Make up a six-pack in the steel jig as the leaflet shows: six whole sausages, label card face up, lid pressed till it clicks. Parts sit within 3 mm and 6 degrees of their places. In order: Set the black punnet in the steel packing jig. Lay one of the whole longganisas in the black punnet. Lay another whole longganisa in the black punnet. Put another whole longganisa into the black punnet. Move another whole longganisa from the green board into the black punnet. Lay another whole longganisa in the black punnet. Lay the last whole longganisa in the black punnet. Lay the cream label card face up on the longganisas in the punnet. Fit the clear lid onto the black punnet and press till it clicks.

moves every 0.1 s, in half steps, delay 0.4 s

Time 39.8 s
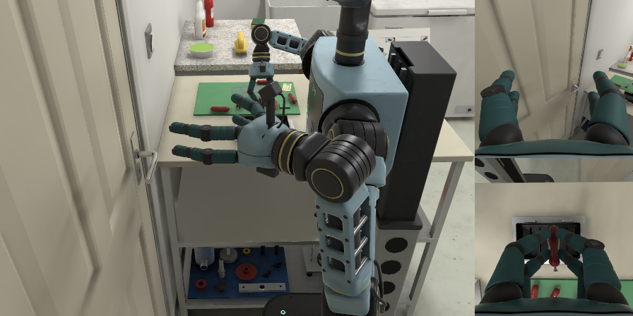C534 R522676586500591459400500499006t519488631i519511631m481512631r481489631e594643593 L490586400424507565565505576112t519566631i519434631m481434631r481566631e547657370

R502540486510500501500e504522483
R502530491
R501520496t500495500i500506500m500502499r500498499
Rt500492500i500509500m500506499r500494499
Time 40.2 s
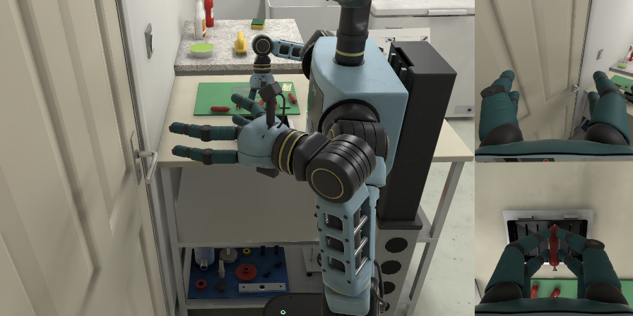C534 R522685585500597475400500499006t519488631i519511631m481511631r481488631e597643590 L490586400424507565565505576112t519566631i519434631m481434631r481566631e547657370

R501504498m500507499r500493499
Ri500505500m500506499r500495499
Rm500505499r500496499
Rm500503500r500498500
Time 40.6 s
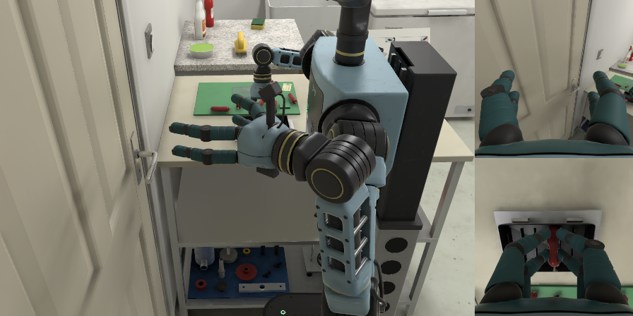C534 R522691583500598479400500499008t519488631i519512631m481511631r481488631e598646588 L490587400424507565565505576112t519566631i519434631m481434631r481566631e547657370

Rm500501501r500499501
Rr500500501
hold
hold
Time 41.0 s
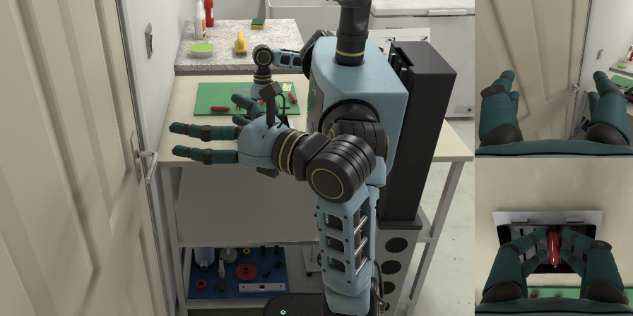C534 R522691583500598479400500499023t519481631i519519631m481519630r481481630e598646588 L490586400424507565565505576112t519566631i519434631m481434631r481566631e547657370

R500490500
R499476502
R496458507500504500500
R491444513499508502500t500499500i500501500m500501500r500499500
R481442526497516500500
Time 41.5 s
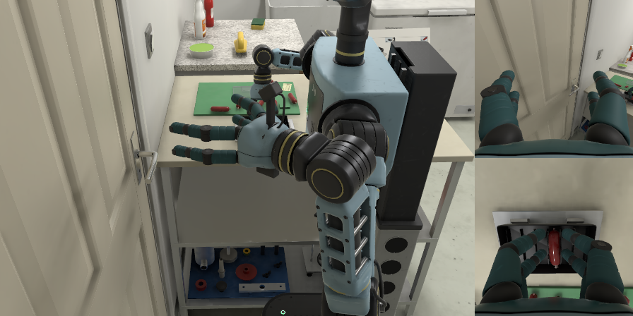C534 R522691583500598479400500499023t519480631i519520631m481520631r481480631e598646588 L490586400424507565565505576112t519566631i519434631m481434631r481566631e547657370

R469450539494524500500
R458462556494534500500
R451472566493542502500
R452480575493546502500
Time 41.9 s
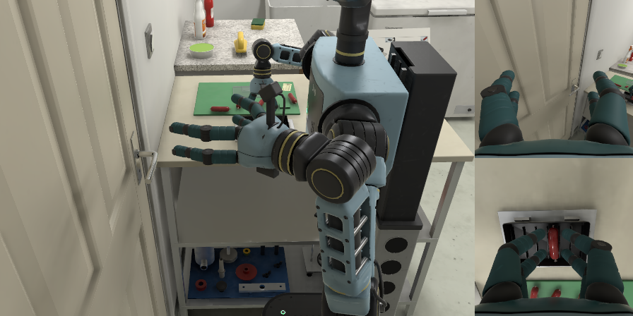C534 R521685584499598479400500501023t519480631i519520631m481520631r481480631e596646589 L490586399424507565565505576112t519566631i519434631m481434631r481566631e547657370

R454484579493548502500
R460486581495548503500
R465488584495548503500e474488518
R473490587495548506500
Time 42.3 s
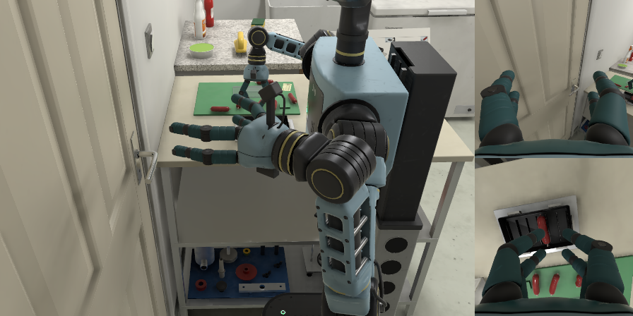C534 R515678592495597476402500519025t519479631i519520631m481521631r481479631e590646593 L490587400424507565565505576112t519566631i519434631m481434631r481566631e547657370

R480494591495548506500
R490498594496548505500
R498500598498548506500
R508504602498548506500
